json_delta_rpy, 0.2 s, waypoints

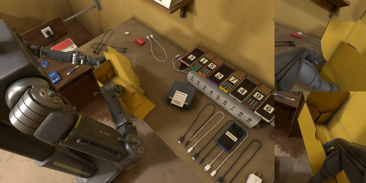R 333 -44 868, -11 -8 -99, 72 68 -13, 81, tips 13 -10 103, 17 89 104, 4 107 101, -11 90 102, -23 88 86. L 412 133 906, 14 -90 -41, -99 -14 -2, 65, tips 20 4 104, 18 -73 105, 3 -75 106, -11 -75 103, -23 -75 92. Base. Camera 167 -533 1668, 29 46 -84, 77 -64 -9

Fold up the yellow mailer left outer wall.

{"right": {"position": {"x": -2.9, "y": -1.7, "z": -11.2}, "rotation": {"roll": -1.7, "pitch": 3.0, "yaw": 0.3}, "thumb": {"thumb_x": 0.2, "thumb_y": 0.0, "thumb_z": 0.4}, "index": {"index_x": 0.7, "index_y": 0.3, "index_z": -0.1}, "middle": {"middle_x": 2.0, "middle_y": -17.0, "middle_z": 7.0}, "ring": {"ring_x": 0.4, "ring_y": -0.6, "ring_z": 0.3}, "little": {"little_x": 0.1, "little_y": 0.2, "little_z": 0.0}}, "left": {"position": {"x": -18.4, "y": -3.1, "z": 2.2}, "rotation": {"roll": 3.9, "pitch": -6.3, "yaw": 9.3}, "grip": 0.64, "thumb": {"thumb_x": -7.0, "thumb_y": -8.0, "thumb_z": 1.0}, "index": {"index_x": 0.0, "index_y": 4.0, "index_z": 0.0}, "middle": {"middle_x": 0.0, "middle_y": 5.0, "middle_z": 0.0}, "ring": {"ring_x": 0.0, "ring_y": 4.0, "ring_z": 0.0}, "little": {"little_x": 0.0, "little_y": 3.0, "little_z": 0.0}}, "base": {"forward": 0.1, "left": 0.0, "turn_left": 0.0}}
